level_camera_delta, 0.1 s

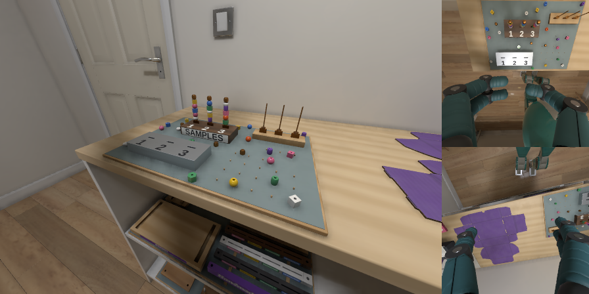R 292 -195 35, 0 100 0, -83 0 56, 126, tips 0 -75 146, 12 74 147, -12 74 147. L -119 -124 316, 2 100 -2, 89 -2 -46, 25, tips 0 24 129, 12 -18 130, -12 -18 130. Base. Head 34 29. Camera 192, 0 48 88, 100 0 0

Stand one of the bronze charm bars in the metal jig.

R500500500i500500500m500500500 L527510518498479498495t500496500i500501500m500501500
